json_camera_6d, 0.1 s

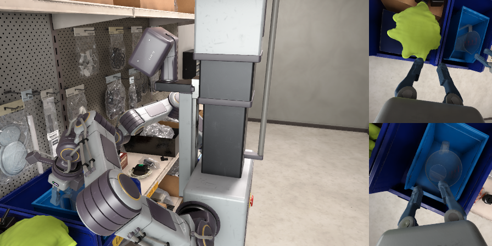R -310 194 1039, -49 84 23, -37 -44 82, 32. L -319 184 754, -38 75 54, 33 -43 84, 28. Base. Camera 768, 1 -95 -33
{"right": {"position": [-0.310, 0.194, 1.039], "rotation": [-0.793, -0.312, -0.523, -0.367, -0.439, 0.820], "gripper": 0.032}, "left": {"position": [-0.319, 0.184, 0.754], "rotation": [-0.865, -0.495, 0.088, 0.334, -0.435, 0.836], "gripper": 0.028}, "base": [0.000, 0.000, 0.000]}

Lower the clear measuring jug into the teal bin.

{"right": {"position": [-0.260, 0.154, 1.046], "rotation": [-0.796, -0.306, -0.522, -0.368, -0.438, 0.820], "gripper": 0.032}, "left": {"position": [-0.318, 0.184, 0.754], "rotation": [-0.864, -0.496, 0.088, 0.334, -0.435, 0.836], "gripper": 0.028}, "base": [0.000, 0.000, 0.000]}
